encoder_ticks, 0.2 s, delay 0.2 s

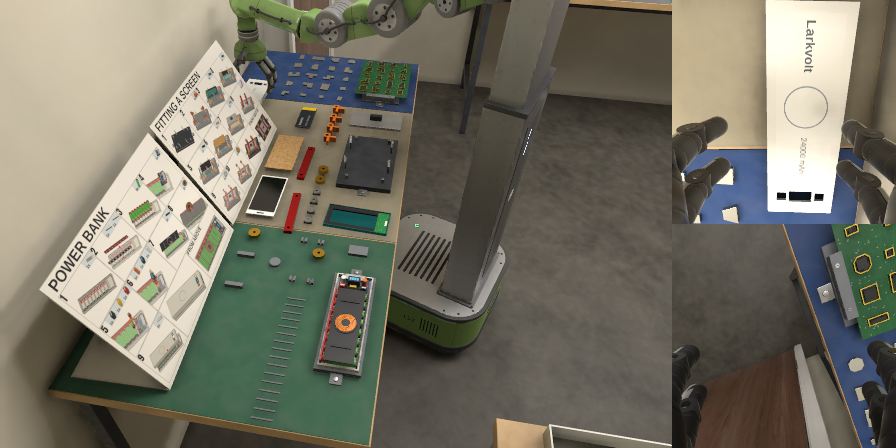R joints 21 -17 63 69 113 156 3, 447 -335 138, 0 0 -100, 0 100 0, 126, tips 18 -74 147, 18 74 147, -18 74 147, -18 -74 147. L joints -2 33 20 41 141 117 -19, 635 179 63, -2 0 -100, 95 31 -2, 89, tips 18 52 147, 18 -52 147, -18 -53 147, -18 53 147. Torso joints 757. Base. Camera -332 1334 899, 36 -62 -69, -86 -51 1
2282,1858,2766,2838,3335,3822,2077,126,18,-74,147,18,74,147,-18,74,147,-18,-74,147,2027,2429,2278,2509,3651,3376,1832,89,18,52,147,18,-52,147,-18,-53,147,-18,53,147,757,0,0,2048

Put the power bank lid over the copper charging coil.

2282,1858,2766,2837,3334,3822,2076,126,18,-74,147,18,74,147,-18,74,147,-18,-74,147,2031,2462,2248,2489,3671,3338,1848,89,19,53,147,18,-53,147,-18,-53,147,-18,53,147,757,0,0,2048
